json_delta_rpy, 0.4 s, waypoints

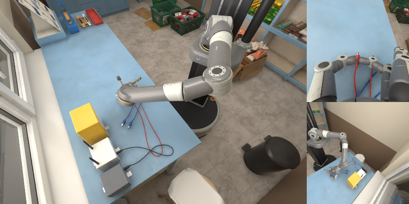R 481 -352 788, -47 -52 -71, -84 52 17, 4, tips 0 -15 158, 30 108 170, 0 12 159, -30 103 173. Camera 896 117 1561, -46 -29 -84, -53 85 0

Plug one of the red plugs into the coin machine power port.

{"arm": {"position": {"x": 39.2, "y": 13.0, "z": 20.0}, "rotation": {"roll": 0.2, "pitch": -0.1, "yaw": 20.7}, "grip": 0.00, "thumb": {"thumb_x": 0.0, "thumb_y": 7.9, "thumb_z": -4.4}, "index": {"index_x": 0.0, "index_y": -0.6, "index_z": 0.8}, "middle": {"middle_x": 0.0, "middle_y": -11.2, "middle_z": -6.0}, "ring": {"ring_x": 0.0, "ring_y": -8.2, "ring_z": 4.2}}}
